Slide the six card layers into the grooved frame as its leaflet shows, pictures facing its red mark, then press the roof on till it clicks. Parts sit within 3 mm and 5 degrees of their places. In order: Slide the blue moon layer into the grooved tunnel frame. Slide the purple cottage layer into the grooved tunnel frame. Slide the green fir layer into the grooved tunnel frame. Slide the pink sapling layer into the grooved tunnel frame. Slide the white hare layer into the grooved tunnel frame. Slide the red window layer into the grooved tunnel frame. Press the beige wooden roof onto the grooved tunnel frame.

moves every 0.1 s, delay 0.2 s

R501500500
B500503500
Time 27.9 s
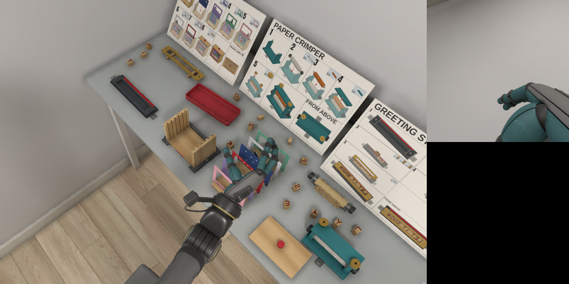C558 R519657345501497600592460498081t513490603i518589604m503590605e459648234

B501509500
B503519500
B505529500
B506539500
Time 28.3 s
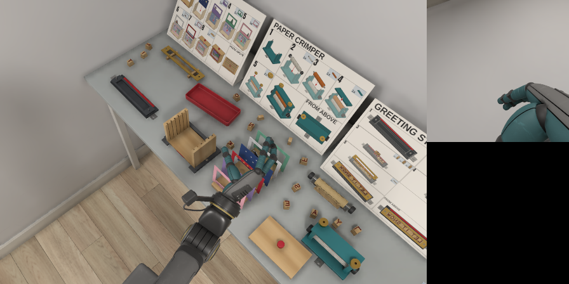C558 R516657347501497600592460498081t513490603i518589604m503590605e456648236

B507547500
B508555500
R500500502 B509561500
B510566500
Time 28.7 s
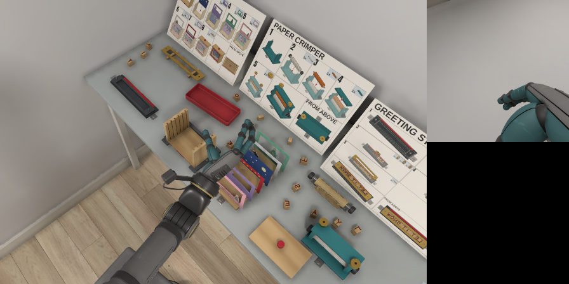C558 R503657360501497600592460498081t513490603i518589604m503590605e444648250

B510569500
B510572500
B510572500
B511571500
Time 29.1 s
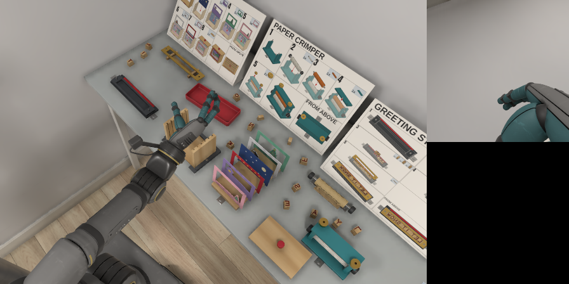C558 R483657381501497600592460498081t513490603i518589604m503590605e424648270

B511569500
B510566500
B509560500
B508553500
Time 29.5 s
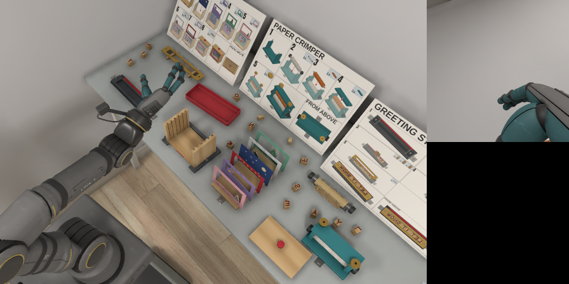C558 R463657402501497600592460498081t513490603i518589604m503590605e404648291

B507546500
B505538500
B504528500
B503518500
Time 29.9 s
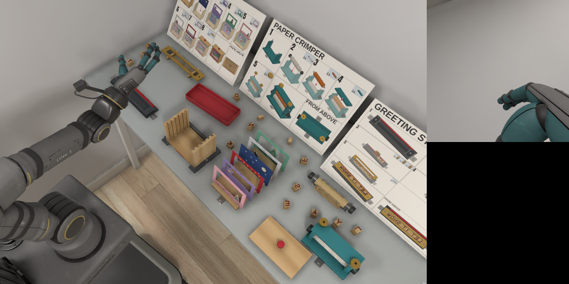C558 R449657417501497600592460498081t513490603i518589604m503590605e390648305

B501508500
hold
hold
hold
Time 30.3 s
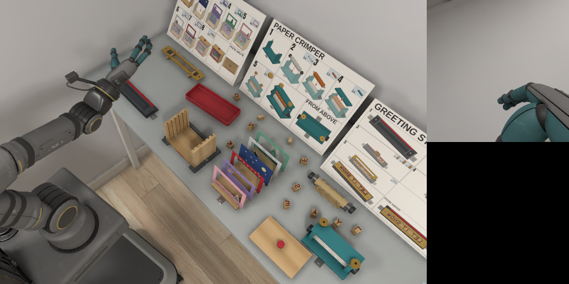C558 R446657420501497600592460498081t513490603i518589604m503590605e387648308

hold
hold
Ri498500500m500490501
Ri497500500m500463490
Ri496500500m501451469
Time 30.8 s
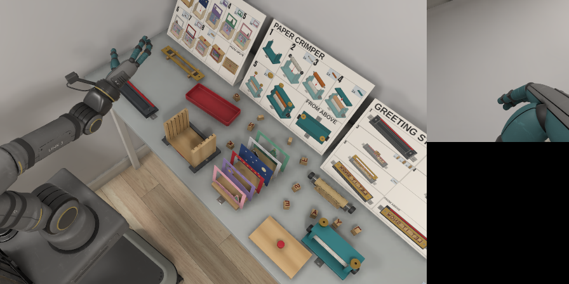C558 R446657420501497600592460498081t513490603i518589604m503589605e387648308

Ri497500500m502464462
Rm501484471
Rm501496488
Rm500498494
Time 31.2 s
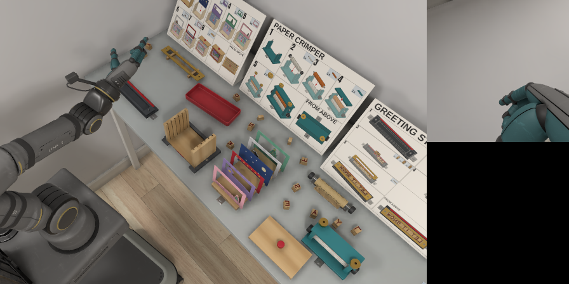C558 R446657419501497600592460498062t513490603i514589604m505539572e387648308

Rm500500496
R501501501m500500497
R499505506496499500500
R496514515489496499500
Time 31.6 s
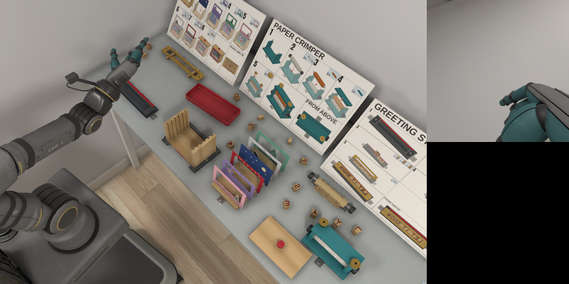C558 R446657419501497600592460498061t513489603i513589604m505537563e387648308

R491528525480493497500
R487544533470489495500
R484560536460487493500e510492523
R485574533451487490500e512492528
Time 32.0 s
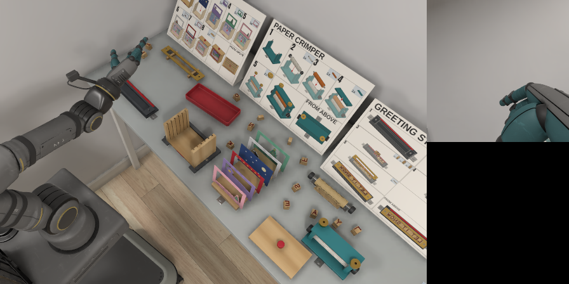C558 R444663425496511599591459508061t513489603i513589604m505537562e389647311

R490586523444488487500e514492533
R498592509438489484500e518493535
R509590493435490481500
R522580478435494476500
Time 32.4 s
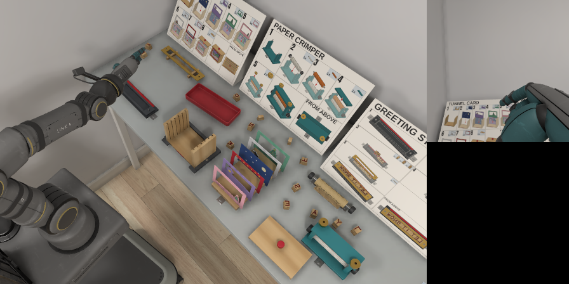C558 R439690435487564576582463544061t513489603i513589604m505537562e393644322

R534564468437496473500
R543544463440499470500
R549524463445502469500
R549507466452503468500
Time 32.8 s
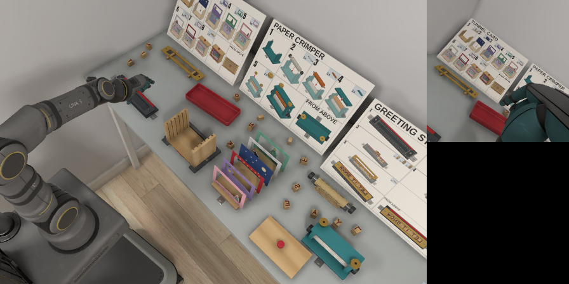C558 R446718426508599511570487570061t513489603i513589604m505537562e400644335

R545493473460504469500
R537485480468504472500
R529483487475504477500
R520485491483504482500
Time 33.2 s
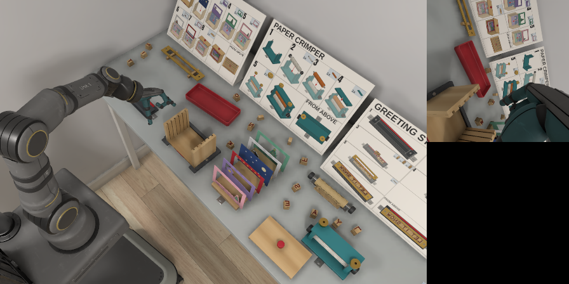C558 R463720413541582459570501571061t513489603i513589604m505537562e406646346

R512490495490503489500
R506494497495501494500
hold
hold
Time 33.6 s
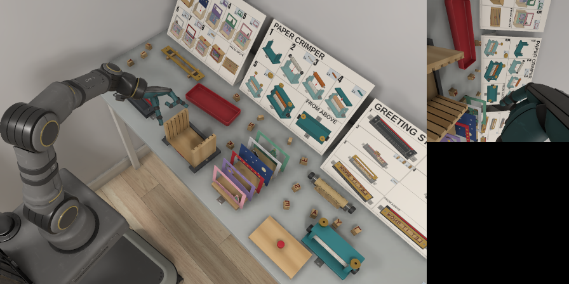C558 R470715410553563443573500568061t513489603i513589604m505537562e408647350

hold
R504500499t500503501i500497501
R509500497t500509501i500492501
R518501494t500511501i500489501
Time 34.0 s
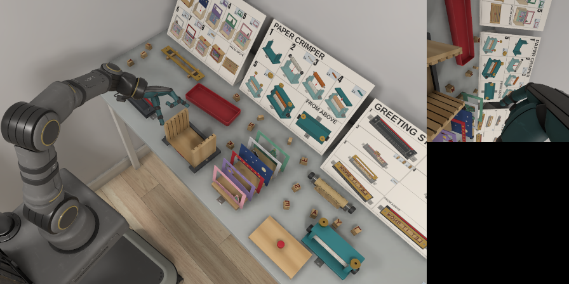C558 R471714409554561442573500568060t513490603i513588604m505537562e408647350

R527502492500500501500t500512500i500488500
R537504488499501501500t500511500i500488500
R546505486499500502500t500512500i500487500e516503501
R551507484t500513500i500487500
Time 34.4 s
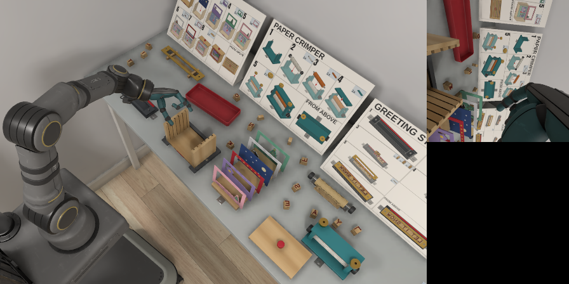C558 R478715407553562442573501568038t513504605i513573605m505537562e410647350

R554509482499500502500t500511500i500488500
R554511482t500509500i500490500
R554513482499500501500t500509500i500495500
R554515483499500501500t500503500i500497500
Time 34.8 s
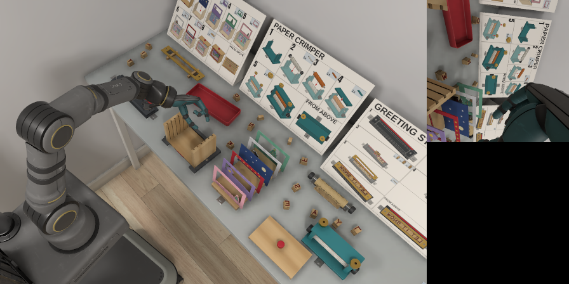C558 R496718401552562441574503568017t513518605i513558605m505537562e416649352

R554517483t500504500
R553519483499499501500t500504499i500495499
R551521483499499501500t500502500i500499500
R549523484499499501500t500504499i500496499
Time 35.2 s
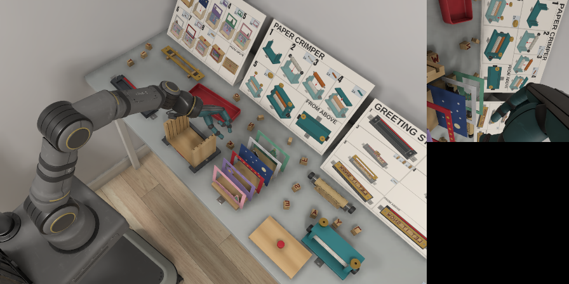C558 R514723396551562440574505567009t513523605i513554605m505537562e425654355

R546525485499500501500t499500500i499501500
R540525487
R532523490t500498500
R522517493
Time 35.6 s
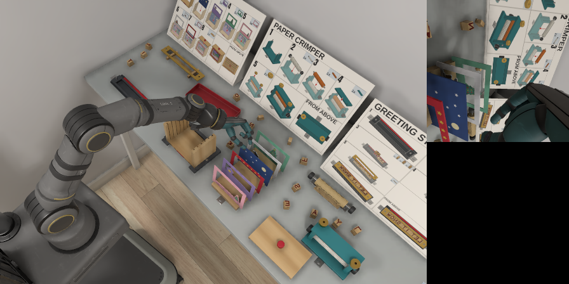C558 R530732391550561439574508567007t513525604i513553605m505537562e434661358

R514512496500499500500
R507506498
hold
hold
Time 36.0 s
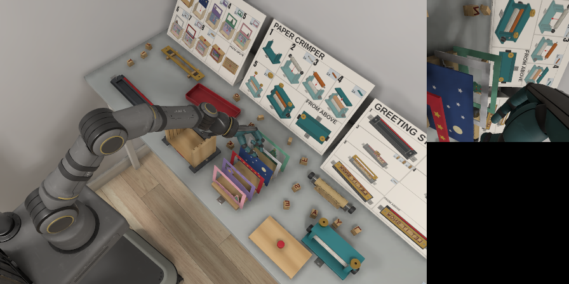C558 R536736389550561439573508568009t513524604i513554605m505537562e438665359

hold
R500502500
R500504500
R500509499
R500512499
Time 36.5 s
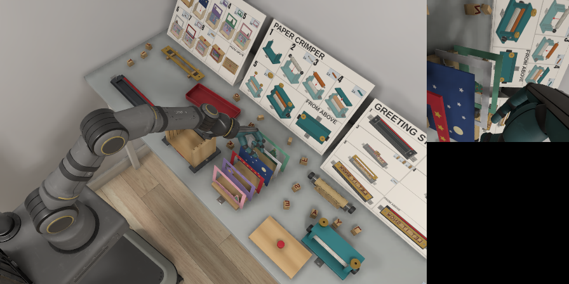C558 R536737389550561439573508568009t513524604i513554605m505537562e439665359

R499515499
R499516499t500502500i500499500
R499513499
R500509500m500500498
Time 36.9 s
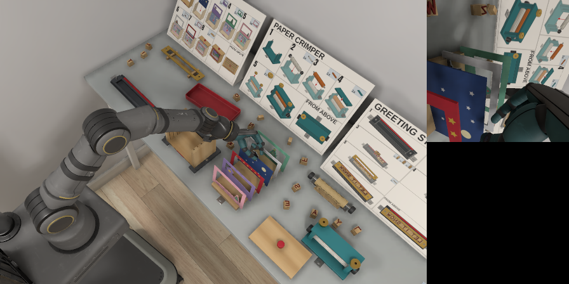C558 R536742388550561439573508568008t513524604i513554605m505537562e439667361

Rt500500501m500500501
R500502500t500501500i500498500m500500499
Rt500501500i500499500m500500501
Rt500503499i500498500m500500499
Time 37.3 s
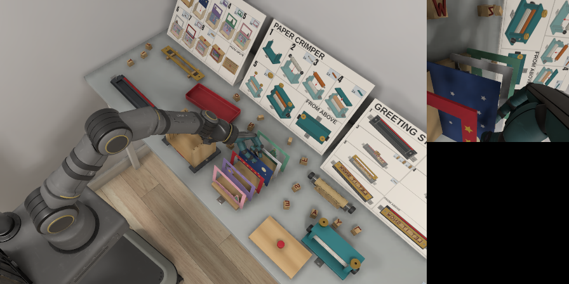C558 R536744388550561439573508568006t513526604i513552605m505537562e440668361

Rm500500499
Rt500504500i501497500m500500501
Ri501496500m500500501
hold
Rt500503500i500496500
Rt500504500i500496500
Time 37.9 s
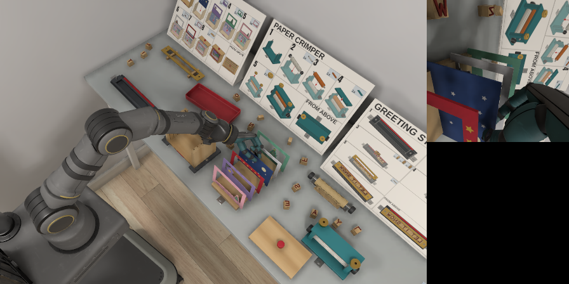C558 R536744388550561439573508568000t513530604i514548605m505537562e440668361

Ri500496500
Rt499504500i500496500
Rt500502499i500498499
Rm500500498
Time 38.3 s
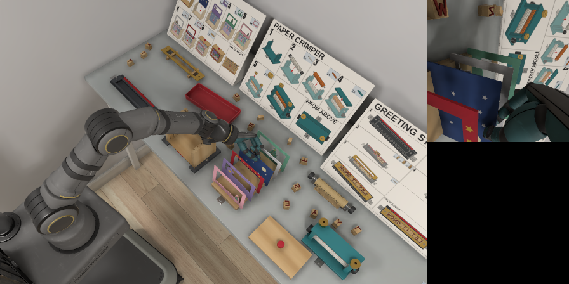C558 R536744388550561439573508568000t513532605i514545606m505537562e440668361

Rt501504499i501495499
Ri500497499m500500498
hold
hold
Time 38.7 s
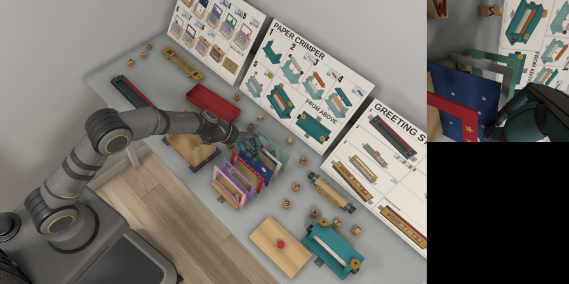C558 R536744388550561439573508568000t513532605i514543605m505537560e440668361

R500494500
R500488500
R501477500
R500468500
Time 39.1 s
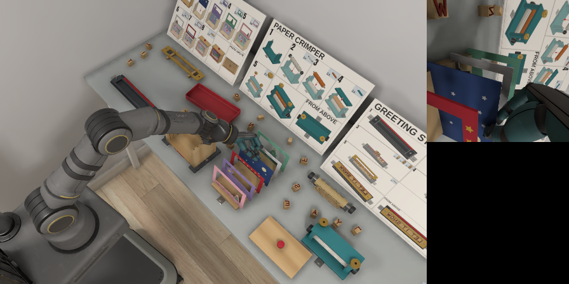C558 R536743388550561439573508568000t513533605i514544606m505537560e439667361

R500455501501501500500
R497446503
R489443512
R479448522500500499500
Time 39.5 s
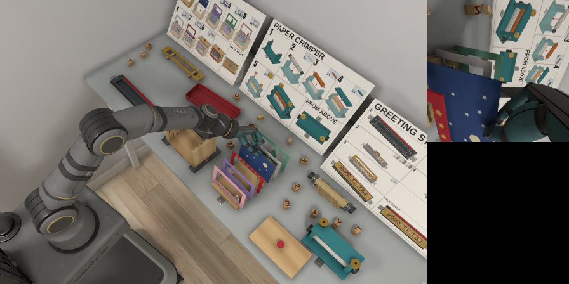C558 R536732389550562439573507568000t513533605i514544606m505537560e437662357

R467459533501500498500e481486497
R459471538502500496500
R452482539503500495500
R448490539503500495500
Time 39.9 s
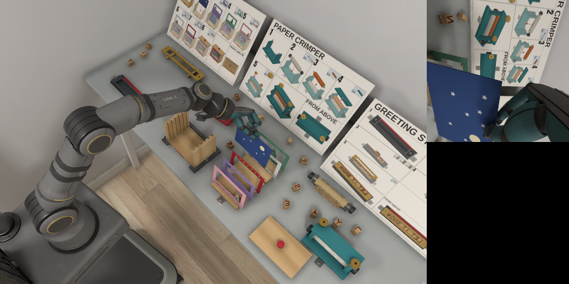C558 R528716396551562440573506568000t513533605i514544606m505537560e430657356

R444496536503500495500
R443499534503500494500
R444501531503500494500
R447503529503500494500
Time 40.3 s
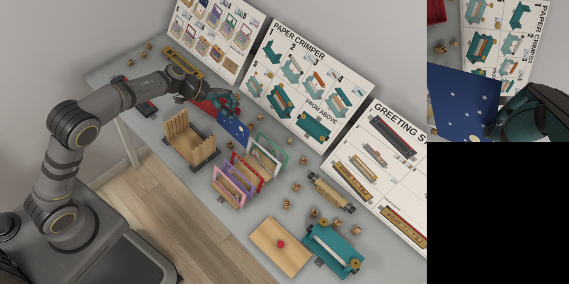C558 R510712409555561442573499568000t513533605i514544606m505537560e422654358

R455504524503500495500
R464505518502500496500
R475506512
R483507508501500499500
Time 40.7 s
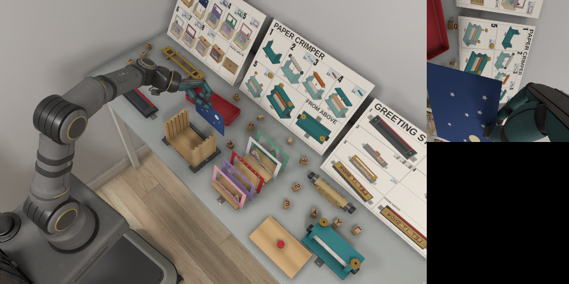C558 R493713419559559445573491568000t513533605i514544606m505537560e417653360

R492505504
hold
R500501500
hold
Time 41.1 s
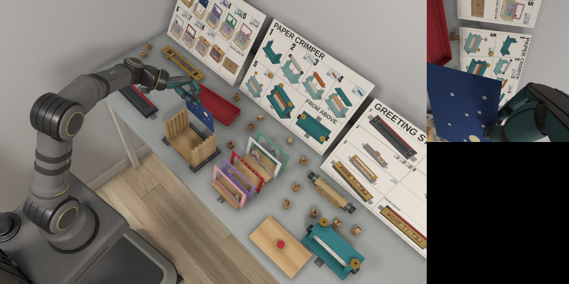C558 R487715421560558445573489568000t513533605i514544606m505537560e416654362

hold
hold
R500502499498499501500
R500503498497499502500
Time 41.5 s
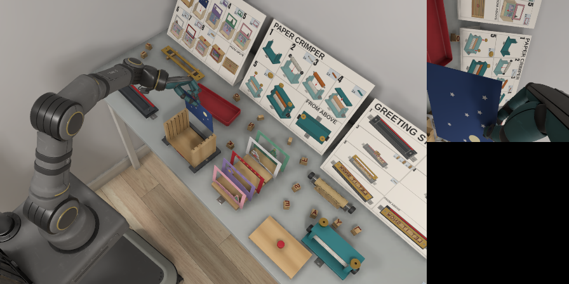C558 R487715421560558445573489568000t513533605i514544606m505537560e416654362

R500504498496498502500
R501503499497499502500
R501504499
R500506500
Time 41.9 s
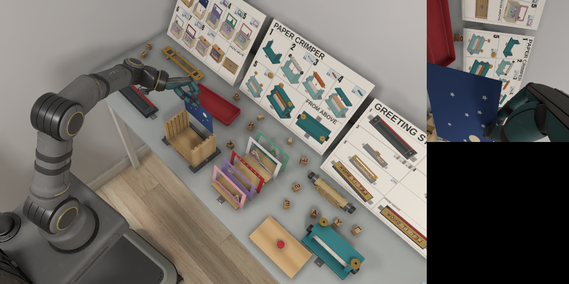C558 R487716421560558444572492569000t513533605i514544606m505537560e416654362

R499506500
R499505501
R500504500501500501500
R502504499502500502500
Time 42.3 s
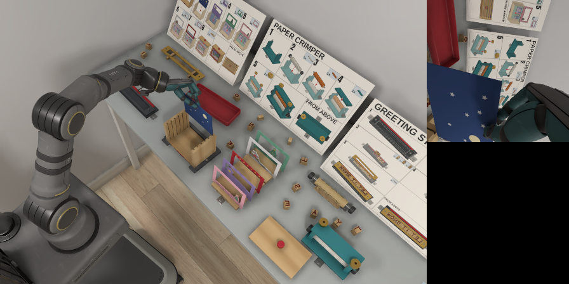C558 R487718421559558444572494569000t513533605i514544606m505537560e416654362

R502503498503500502500
hold
hold
hold
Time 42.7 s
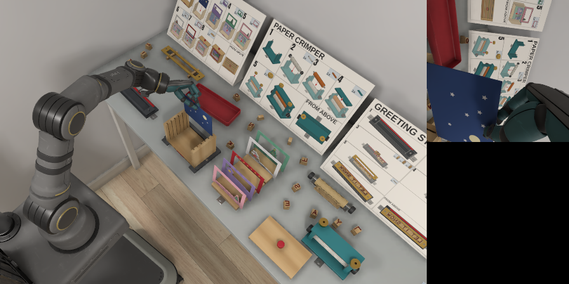C558 R487719421558560445572493569000t513533605i514544606m505537560e417654362

R501503500500500501500
R502508499
R502516499501500502500
R502524498
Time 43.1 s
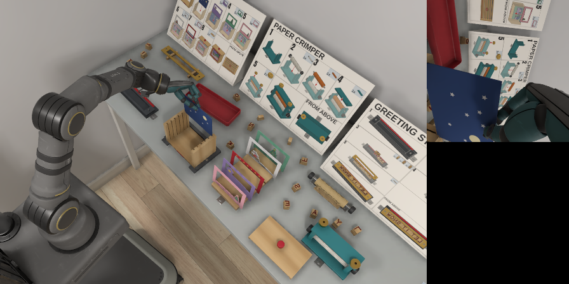C558 R487720421558560445572494569000t513533605i514544606m505537560e417654362

R502533499
R501539499
R500541500
R500538500e510514514
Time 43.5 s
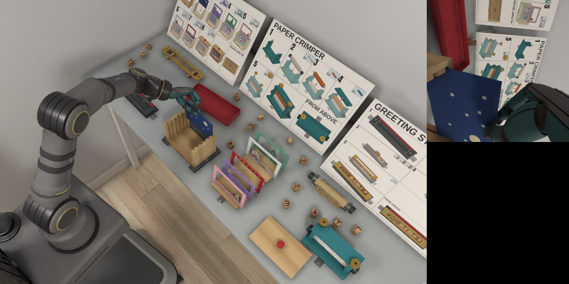C558 R487730420557562446572494569000t513533605i514544606m505537560e419657365

R501530500
R501522499t500503499i500497499m500500499
R500514499t500501500i500499500m500500499
Rt500499500i500501500m500500501
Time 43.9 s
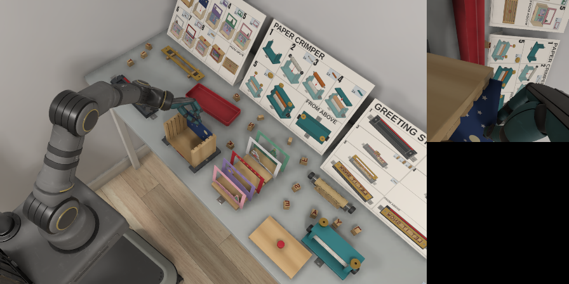C558 R487741420557562446572494569000t513533605i514544606m505537560e421662370

R500499500t500499500i500501500m500500501
R500494500t500498500i500502500
R500493500t500497500i499506501
Rt500495500i498511501
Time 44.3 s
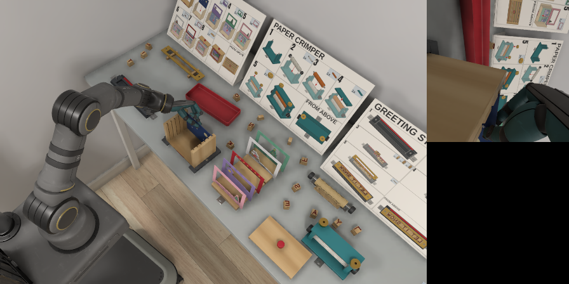C558 R487743420557562446572494569000t513531605i514544606m505537560e422662370

Rt500497500i498512500m500500501
Ri499508500m500500502
Ri500500498
hold
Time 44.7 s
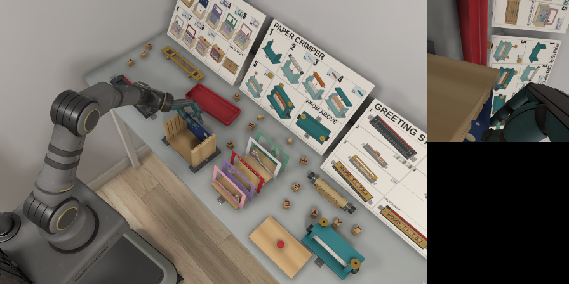C558 R487742420557562446572494569005t513527605i513553606m505537561e421662370

R501497500
R501492499i500499500
R503484496t500497500i500503500
R508475490
R516475479499500501500
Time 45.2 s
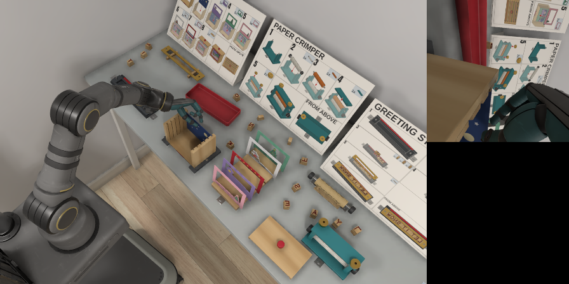C558 R487740420557562446572494569004t513527605i513551605m505537562e421660369

R526482465498500502500
R533492456497500502500
R537497450496501503500
R538500450496501503500
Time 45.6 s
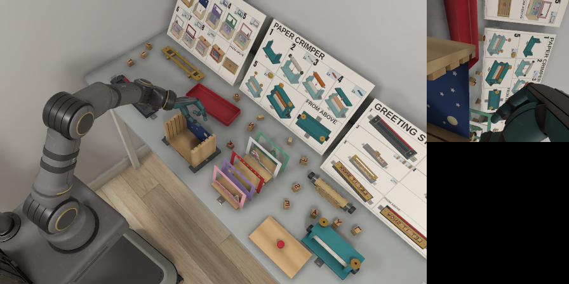C558 R493733413557562445572496569008t513525605i513554605m505537562e421655362

R538500449496501503500
R538500449496501503500
R537500450496501503500
R536502452497501503500
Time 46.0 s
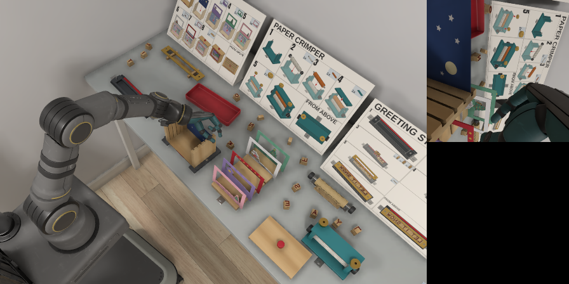C558 R506733396554561442572501569008t513524605i513554605m505537562e423653356

R533506456497501502500
R526509465497500502500
R518510476
R510508486499500501500
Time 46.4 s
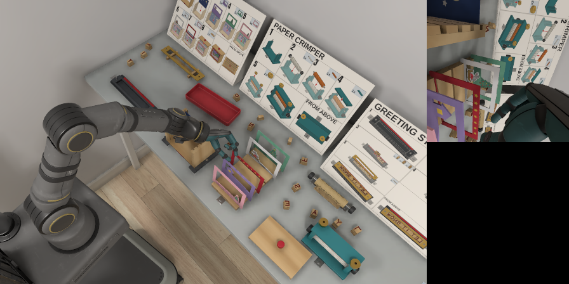C558 R517734380552560439573506568008t513524605i513554605m505537562e426653353

hold
hold
hold
hold
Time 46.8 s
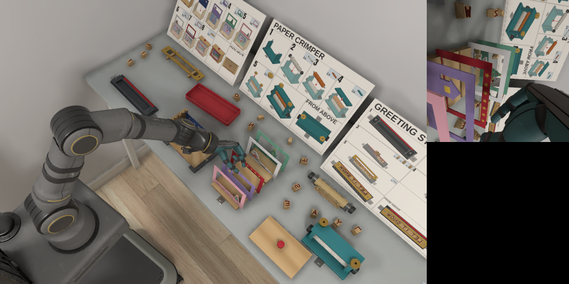C558 R521737375551560438573508568008t513524605i513554605m505537562e428654352

R500502500
R500504500
R500509500
R500512500
R499515500
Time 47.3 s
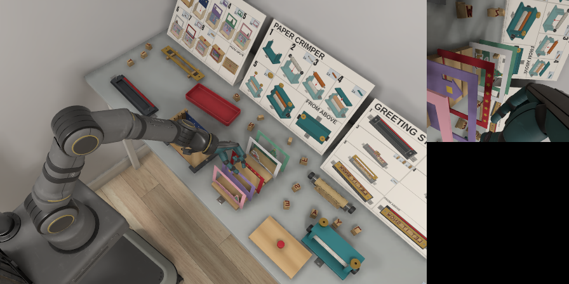C558 R521738375551560438573508568008t513524605i513554605m505537562e428655353

R499515499t500502499i500498500
R499513499t500505499
R500509500t500502500
R500505500t500503499i500498499
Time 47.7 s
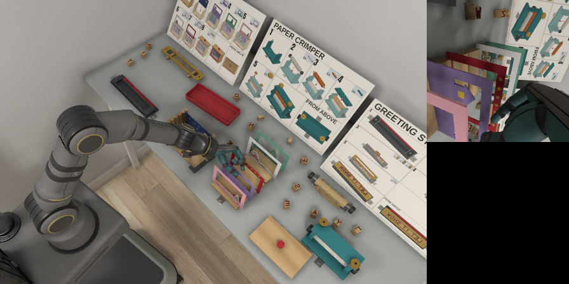C558 R520743375551560438573508568006t513526604i513553605m505537562e430656355

Rt500499500i500499500
R500500500
Rt500501501i500499501
Rt500503500i500496500
Rt500505500i500495500
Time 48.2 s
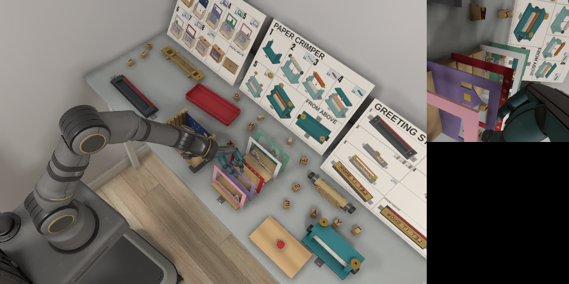C558 R520744375551560438573508568004t513527604i513552605m505537562e431657355

Rt500505500i501494500
Rt500504500i501494500
Rt500504500i501495499
Rt500501499i500497499
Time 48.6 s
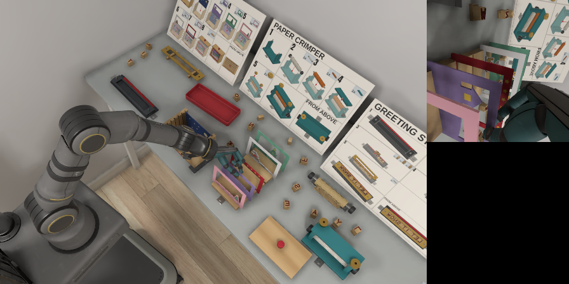C558 R520744375551560438573508568000t513532605i514546606m505537562e431657355

Rt500503499i500497499m500500499
Rm500500498
hold
Rm500500498
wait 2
R500495500
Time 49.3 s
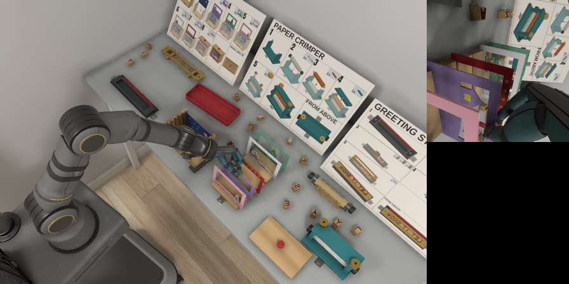C558 R520744375551560438573508568000t513533605i514545606m505537559e431657355

R500488500
R500478500
R500469500
R500457500499500500500
R498447502
